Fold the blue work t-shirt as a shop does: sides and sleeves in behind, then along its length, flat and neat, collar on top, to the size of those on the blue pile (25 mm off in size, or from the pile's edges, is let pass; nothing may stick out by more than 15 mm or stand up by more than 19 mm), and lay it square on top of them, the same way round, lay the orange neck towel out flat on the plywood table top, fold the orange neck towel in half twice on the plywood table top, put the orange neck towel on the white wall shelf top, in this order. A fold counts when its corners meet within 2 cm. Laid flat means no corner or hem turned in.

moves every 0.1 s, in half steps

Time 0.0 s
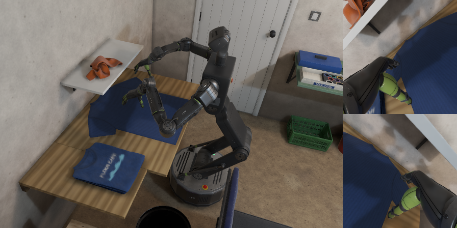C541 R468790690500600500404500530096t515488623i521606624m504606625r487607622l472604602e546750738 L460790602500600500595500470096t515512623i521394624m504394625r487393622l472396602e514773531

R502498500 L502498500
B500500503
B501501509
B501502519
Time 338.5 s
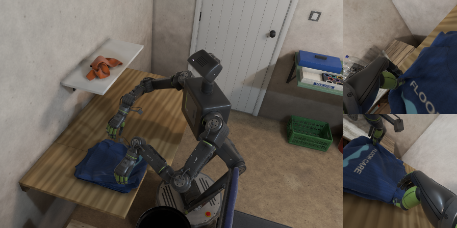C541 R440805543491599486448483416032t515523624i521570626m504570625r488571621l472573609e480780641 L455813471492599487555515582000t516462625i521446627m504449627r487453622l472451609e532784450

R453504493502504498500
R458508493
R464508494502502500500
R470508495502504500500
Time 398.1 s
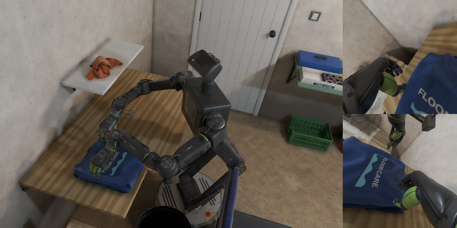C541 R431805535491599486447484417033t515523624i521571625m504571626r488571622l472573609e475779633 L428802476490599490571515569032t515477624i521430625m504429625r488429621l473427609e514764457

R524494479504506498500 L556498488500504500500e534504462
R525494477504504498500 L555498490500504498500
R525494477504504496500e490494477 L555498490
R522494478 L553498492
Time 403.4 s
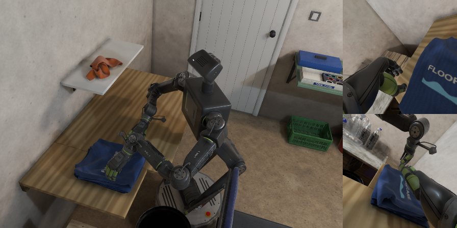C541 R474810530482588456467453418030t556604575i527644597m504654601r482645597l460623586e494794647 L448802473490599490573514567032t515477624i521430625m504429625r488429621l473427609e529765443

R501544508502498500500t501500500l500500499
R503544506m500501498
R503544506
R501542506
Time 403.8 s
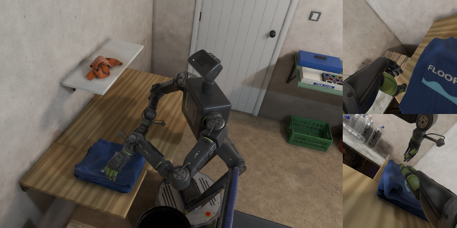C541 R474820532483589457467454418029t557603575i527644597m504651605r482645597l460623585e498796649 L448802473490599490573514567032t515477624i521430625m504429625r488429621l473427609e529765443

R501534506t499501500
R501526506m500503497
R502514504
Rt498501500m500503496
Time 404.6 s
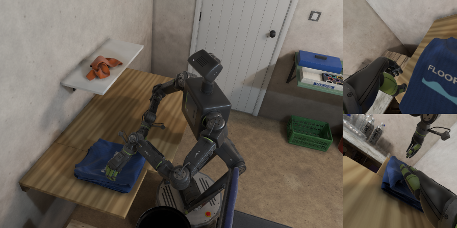C541 R474826533483589457467453418030t555604575i527644597m504654602r482645597l460623585e501797649 L448802473490599490573514567032t515477624i521430625m504429625r488429621l473427609e529765443

R502496498
hold
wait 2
R502500500
hold
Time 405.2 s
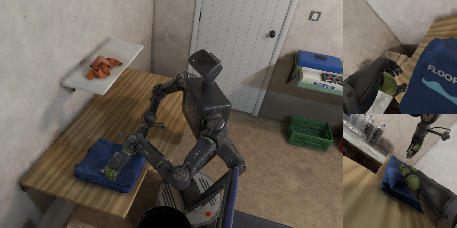C541 R474826532483589457467453418030t556604574i527644597m504653602r482645597l460623585e500797649 L448802473490599490573514567032t515477624i521430625m504429625r488429621l473427609e529765443

R504502500
R506504499
R506504499
R506504499
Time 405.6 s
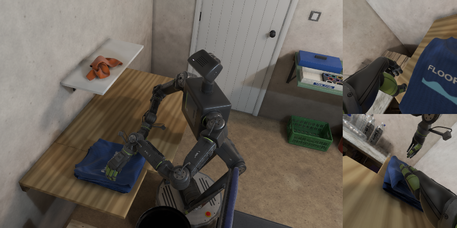C541 R475827532483589457467454418030t556604574i527644597m504653602r482645597l460623585e501798649 L448802473490599490573514567032t515477624i521430625m504429625r488429621l473427609e529765443

R506506501
R508508501
R508508499
R508508499
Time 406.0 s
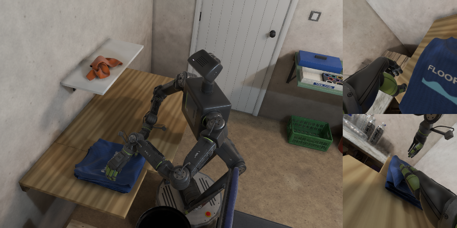C541 R476829532483588457467453418030t556604574i527644597m504653602r482645597l460623585e503799649 L448802473490599490573514567032t515477624i521430625m504429625r488429621l473427609e529765443

R506508501
R506508501
R506508499
R506508499498500500500
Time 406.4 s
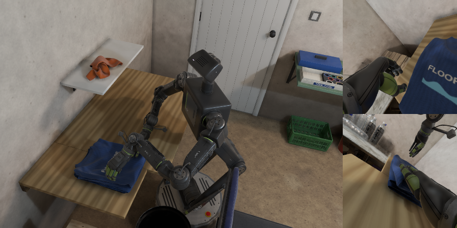C541 R477831531483589457467453418030t556604574i527644597m504653602r482645597l460623585e504801648 L448802473490599490573514567032t515477624i521430625m504429625r488429621l473427609e529765443

R504508498
R504508500
R504508500
R506508499e498500498
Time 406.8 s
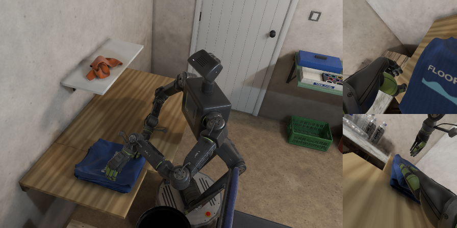C541 R477833531483588456467453418030t556604574i527644597m504653602r482645597l460623585e505802648 L448802473490599490573514567032t515477624i521430625m504429625r488429621l473427609e529765443

R504506498
R502506500
R504506500
R504504500
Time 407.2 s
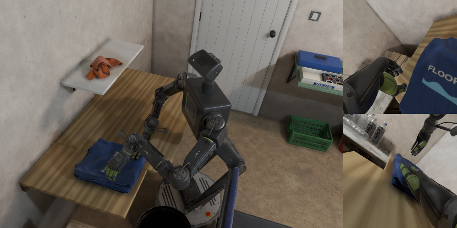C541 R478835531483588456467453418030t556604574i527644597m504653602r482645597l460623585e505802648 L448802473490599490573514567032t515477624i521430625m504429625r488429621l473427609e529765443

hold
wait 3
R502500500
R502502500
R504502500
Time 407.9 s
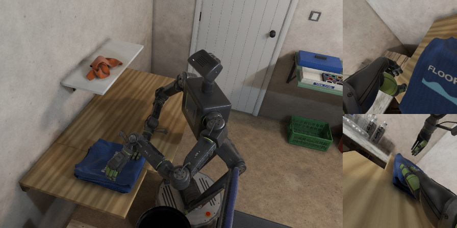C541 R478835531483588456467453418030t556604574i527644597m504653602r482645597l460623585e506802648 L448802473490599490573514567032t515477624i521430625m504429625r488429621l473427609e529765443

R504502502
R502504502
R502504500
R502504500t499500500
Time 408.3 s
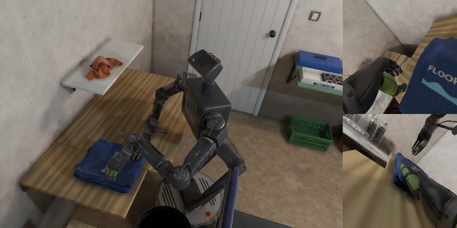C541 R478836531483588456467453418029t556604574i527644597m504653602r482645597l460623585e506803648 L448802473490599490573514567032t515477624i521430625m504429625r488429621l473427609e529765443

R502504500502500502500
R502504500
R504506500
Rt501499501
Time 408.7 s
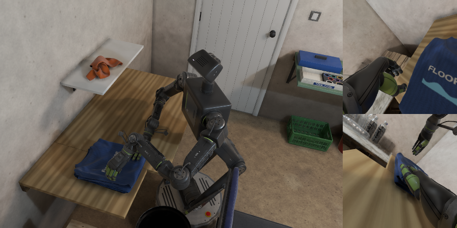C541 R479837531482588456467453418029t555605573i527644596m504653602r482645597l460623584e507803648 L448802473490599490573514567032t515477624i521430625m504429625r488429621l473427609e529765443

R504506502l500500501
R504508502
Rt501499502l501500501
R502506500i501499501l501499501
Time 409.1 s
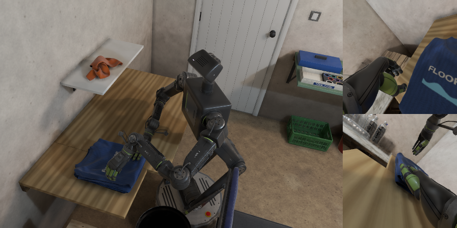C541 R479837531482588456467452418030t556604573i526644596m504653602r482645597l460624585e507803648 L448802473490599490573514567032t515477624i521430625m504429625r488429621l473427609e529765443

hold
R502506502
Rt498500502r500499501
hold
R502504502i501499502
R502498502t497500501
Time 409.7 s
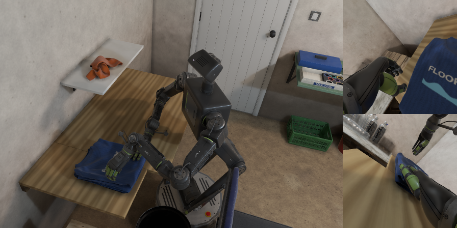C541 R479838531482588456467452419030t556604575i527644596m504654602r482645597l460623585e508804648 L448802473490599490573514567032t515477624i521430625m504429625r488429621l473427609e529765443

R502490502t500499501l501499502
R502482502504500498500t499500501i500499500r501500501
R502472502i500500499
R502466500i500501498l499501498
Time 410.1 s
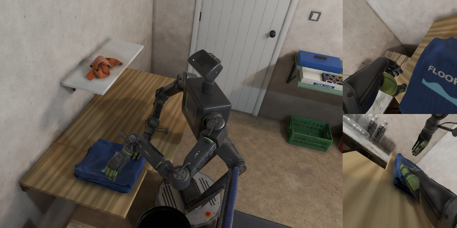C541 R479834531482589457467454418029t555603576i527642599m504653602r483645598l461622586e506802648 L448802473490599490573514567032t515477624i521430625m504429625r488429621l473427609e529765443

R500466500t500501499i500502497r499500500
R498464498t502500499r499501498l499501498
R496464498t499501499
R496468498r501500500
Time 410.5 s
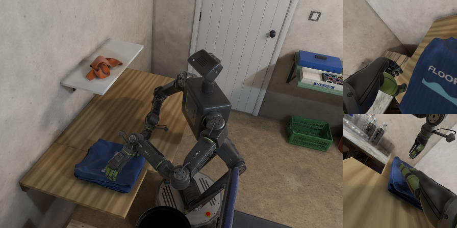C541 R478827531483589458467454417029t556604575i527641600m504653602r482645597l460621587e503800648 L448802473490599490573514567032t515477624i521430625m504429625r488429621l473427609e529765443

R494468497t499501500r500499501l500502498
R494474497r500499501
R494482497t498501500
R498490500t496502500l500502498
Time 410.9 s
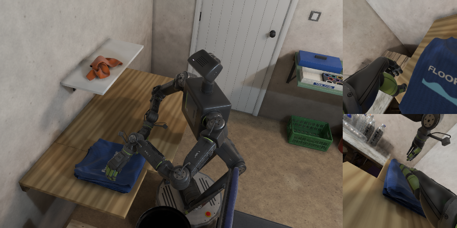C541 R477822530483589458467454417028t556604574i527641600m504653602r482645598l460623586e500799647 L448802473490599490573514567032t515477624i521430625m504429625r488429621l473427609e529765443

Rt495502500
Rt498501500
hold
Li500499500
Rt502499500 Lt515495501i501489501m500495501r500499501
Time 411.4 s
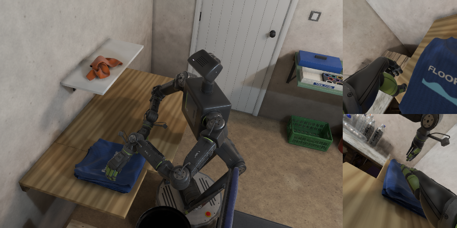C541 R477822530483589458467454417027t553605574i527641600m504653602r482645597l460623585e499798647 L448802473490599490573514567032t515477624i521429625m504429625r488429621l473427609e529765443

Lt540475493i502467497m500477504r499487502l498496500
Lt551455477i504444484m500443496r497464500l494482497
Rt502499500 Lt536440461i505445477m500429480r496446489l490465489
Lt502440455i504461476r496442474l490458479
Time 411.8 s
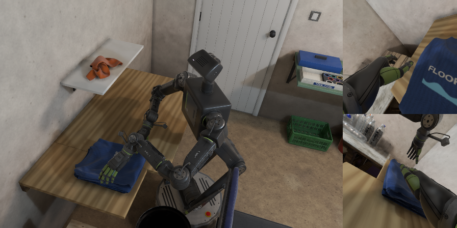C541 R477822530483589458467454417028t555604574i527641600m504653602r482645597l460623585e499798647 L448802473490599490573514567044t571426596i525369609m504363617r484383618l465401603e529765443

Rt501500500 Lt487460470i502483486m501473480l494472482
Lt488482486i501493493m501491490l498485488
Lt494494496i500497496m500495494l499494494
L502496502500502500500t497499500r500498499l499497496
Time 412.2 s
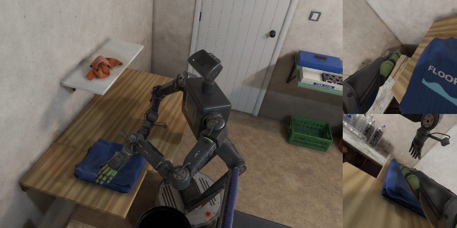C541 R477822530483589458467454417028t556604574i527641600m504653602r482645597l460623585e499798647 L448802473490599490573514567029t558397574i527357598m504347603r483356598l461378587e529765443

R496496502t501500500 L503496506500504502500t498499500
R490494503500502498500 L505498511500506502500t500500501l500501501
R483492506500506498500 L508500517498508504500t499499500r500500499l499498497
R479492508500508500500t499500500 L510498523497512506500t501500500r500499498
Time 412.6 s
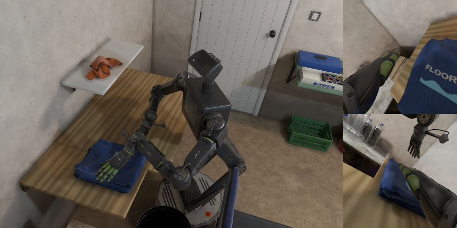C541 R474821531482589458464454418029t557603574i527641600m504653602r482645597l460623585e499798647 L449802475487599490576517563029t556396575i527357597m504347602r483356599l461380589e529766443

R475492509502508500500t498501500 L511500525497514506500t499500500
R469490509502508500500 L511502527495516506500t501500500r500499498
R463490510500510500500t499500500 L513504530495518508500t499500500r499498497
R461490510500512500500 L513504528495520510500
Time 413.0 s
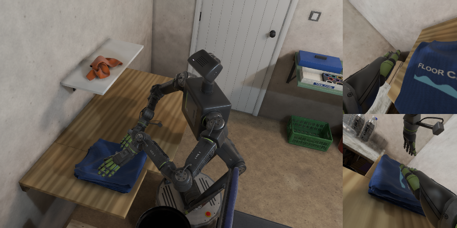C541 R466819533480589460459455421028t555604574i527641600m504653602r482645597l460623585e497796647 L451803481480597489582523552029t556396575i526357597m504347602r483357601l460380588e531767442

R461492510502512500500 L512504523495520510500r499497497e513500491
R461494510502510500500 L510506521495520508500
R459496510502510498500 L508506517495520508500r500497497
R459496510500512498500t500501500 L509508511495520508500r500498497
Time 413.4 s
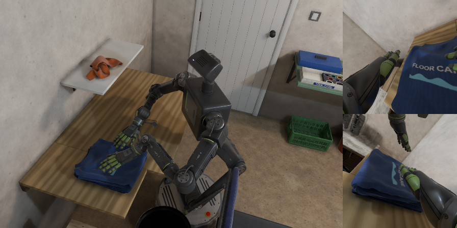C541 R457818535477590463452457424029t556603574i527641600m504653602r482645597l460623585e495795647 L452804485473595488588530538029t555396575i526357597m504347602r482354597l460380588e534768440

R459500510500512500500 L508512505497520508500
R459500510502510500500 L508516499499520508500
R459500508502510500500e487492494 L511522493499522508500r500499498
R459502508500510500500 L513530487499522508500r500499498
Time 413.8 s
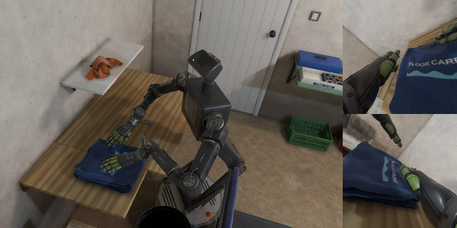C541 R447819537475591466446458427028t556604574i527641600m504653602r482645597l460623585e494794645 L453809485466594492591535523029t555396575i526357597m504347602r482357600l460379588e541769436

R461504508500510500500 L516538486499522508500r500498497
R459502508500510500500 L518544486499522508500r500498497l500498497
R459504508502510500500 L515548488499520508500
R461506506502510500500 L513550489499520506500e533508494
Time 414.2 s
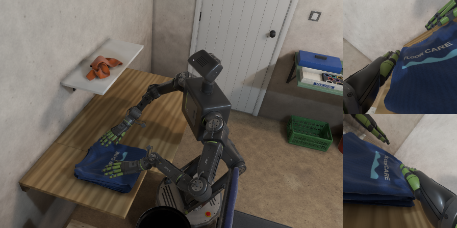C541 R438820539473591468440458431028t556604574i527641600m504653602r482645597l460623585e492794643 L456819482460591497591540508029t555396575i526357597m504347602r483358601l461380588e552771433

R465508506500510502500 L511550495500514504500e520510498
R469510505500510502500 L506546499500508504500e508518505
R474512503500508500500 L502542502
R478510502500506500500 L502536502
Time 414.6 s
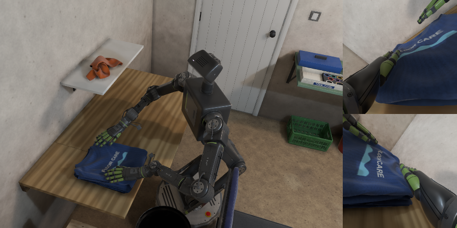C541 R431823539471591470436458435028t556604574i527641600m504653602r482645597l460623585e491795641 L457829481458591499591542503029t555396575i526357597m504347602r483358601l461380588e555774433

R484508500 L502528502
R490506501500504502500 L502522502
R494502501 L500512500
hold
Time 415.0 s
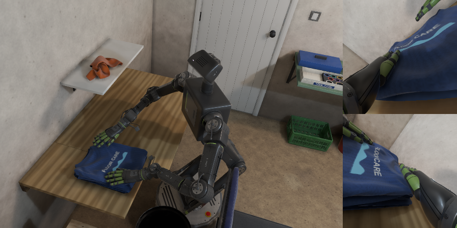C541 R429824539470591471435458437028t556604574i527641600m504653602r482645597l460623585e491796639 L457833481458591499590542503029t555396575i526357597m504347602r483358601l461380588e555777435

Lr500497496
Lr500496495
Lr499496494
Lr499496494
hold
Lr500498497
L502500502r500499498
hold
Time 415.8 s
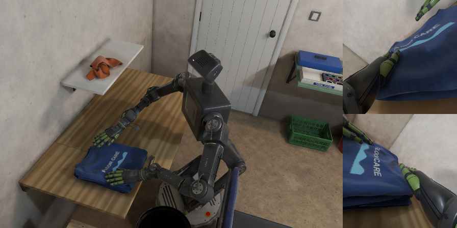C541 R429824539470591471435458437028t556604574i527641600m504653602r482645597l460623585e491796639 L457834481458591499590542503029t555396575i526357597m504347602r482357600l461379588e555777435

L502502500
Lr500497496
L502502500
R502498500 Lr500496495
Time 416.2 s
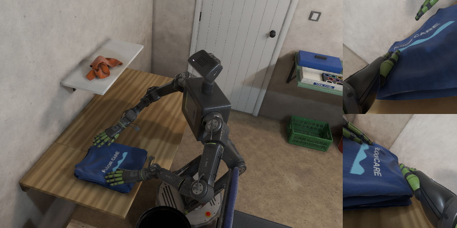C541 R429824539470591471435458437028t556604574i527641600m504653602r482645597l460623585e491796639 L457834481457590499590543503029t555396575i526357597m504347602r483357600l461379588e555778435

L502502502r500496494
Lr500496494
Lr500497494
L502502500r499497494
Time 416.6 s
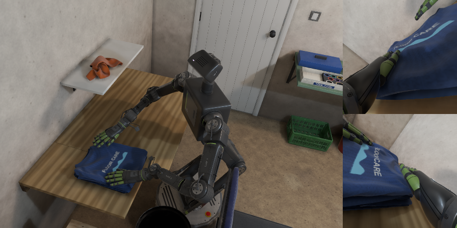C541 R429824539470591471435458437028t556604574i527641600m504653602r482645597l460623585e491797639 L457835481457590499590543503029t555396575i526357597m504346602r483354597l461379588e555778435

Lr499496492
Lr499495491l500501501
L502498502r499495490l500498497
Lr500498495
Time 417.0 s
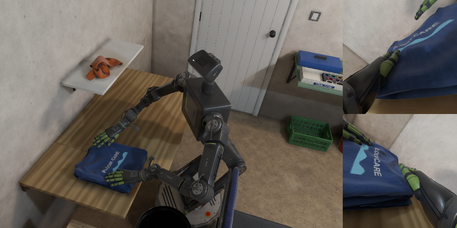C541 R429824539470591471435458437028t556604574i527641600m504653602r482645597l460623585e491797639 L457835481457590499590543503030t555396575i526357597m504346601r482351592l461380589e555778435

Lr500501501
Lr500502503
hold
Ll499498497
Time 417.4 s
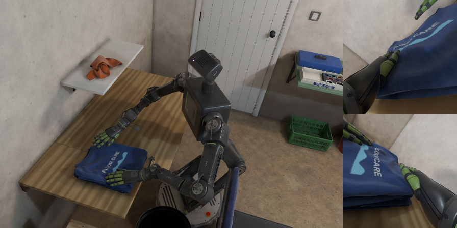C541 R429824539470591471435458437028t556604574i527641600m504653602r482645597l460623585e491797639 L457835481457591499590543503030t555396575i526357597m504346601r482353595l461379588e555778435

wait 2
L502500500
L502502500
L502502500500500502500
L502504502r500501501
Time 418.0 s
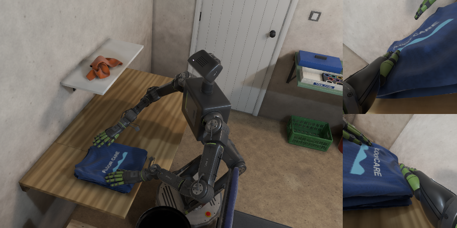C541 R429824539470591471435458437028t556604574i527641600m504653602r482645597l460623585e491797639 L457835481457590499590543503030t555396575i526357596m504346601r482353595l461380588e555779435

L502504502500500502500
L502504502500500502500t501500500r500502501
L502504500500500502500r501503503
L502504500m501501501r501503503
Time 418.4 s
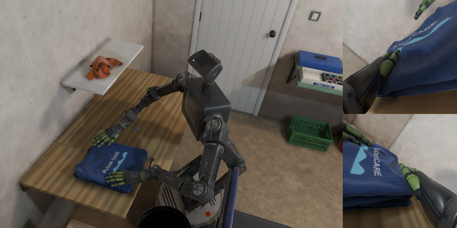C541 R429824539470591471435458437028t556604574i527641600m504653602r482645597l460623585e491797639 L457836481455589499589545503029t555396574i526357596m504346601r482354596l461380588e556780436

L502504500r501503503
hold
L502502500500500500500m500501502
Li500500501
